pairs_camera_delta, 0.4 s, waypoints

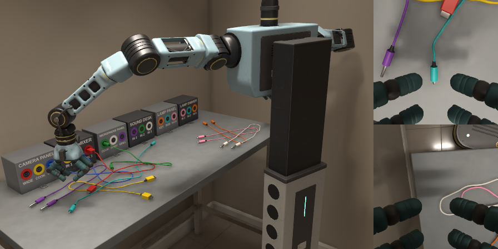R 420 -116 1792, 4 94 33, -68 26 -68, 24, tips 19 -20 109, 19 20 109, -19 20 109, -19 -20 109. L -370 181 1171, 3 94 33, 100 0 -9, 24, tips 19 21 109, 19 -20 109, -19 -20 109, -19 20 109. Base. Camera 641, -4 -94 -33

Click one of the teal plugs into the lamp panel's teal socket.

R: position x=-4 y=-1 z=-4 rotation rx=+0.1 ry=+0.1 rz=-0.2 grip=+1 thumb thumb_x=+0 thumb_y=+0 thumb_z=+0 index index_x=+0 index_y=+0 index_z=+0 middle middle_x=+0 middle_y=+0 middle_z=+0 ring ring_x=+0 ring_y=+0 ring_z=+0 | L: position x=-4 y=+5 z=-2 rotation rx=+0.2 ry=+0.0 rz=-0.2 grip=+1 thumb thumb_x=+0 thumb_y=+1 thumb_z=+0 index index_x=+0 index_y=+0 index_z=+0 middle middle_x=+0 middle_y=+0 middle_z=+0 ring ring_x=+0 ring_y=+0 ring_z=+0 | base forward=+1 left=-2 turn_left=-0.1
